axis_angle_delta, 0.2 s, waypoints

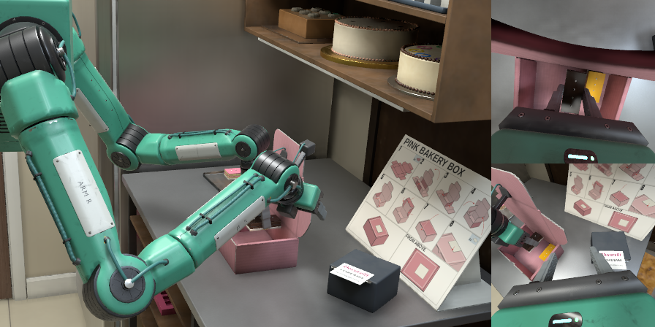R 628 -144 200, 53 56 -64, 74 -67 2, 66. L 594 70 82, 21 2 -98, 12 -99 0, 37. Base. Camera 175 -1440 794, 22 91 -34, 97 -22 5

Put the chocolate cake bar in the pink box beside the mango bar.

right position: 0.0 0.1 0.0; rotation: -0.73 0.11 -0.68 0.2
left position: 0.0 0.1 -3.7; rotation: 0.57 -0.06 0.82 0.6; gripper: 3.6
base: 0.0 0.0 0.0
